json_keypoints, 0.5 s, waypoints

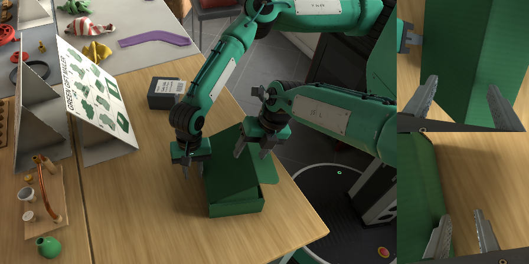R 718 28 67, -1 20 -98, 100 -3 -1, 30. L 563 57 177, 28 -1 -96, -96 3 -28, 65. Base. Camera 746 473 798, -7 -64 -77, -99 15 -3
{"right": {"points": [718.7, 4.0, 184.7, 693.0, 28.7, 67.4, 743.1, 27.3, 66.8]}, "left": {"points": [528.9, 58.1, 292.0, 521.7, 58.1, 164.9, 603.4, 55.3, 188.8]}, "base": [0.0, 0.0, 0.000]}

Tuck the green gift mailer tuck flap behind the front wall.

{"right": {"points": [709.2, 4.7, 182.4, 683.9, 29.7, 65.0, 734.0, 28.3, 64.6]}, "left": {"points": [528.3, 57.7, 292.3, 521.3, 57.7, 165.1, 602.9, 54.9, 189.2]}}
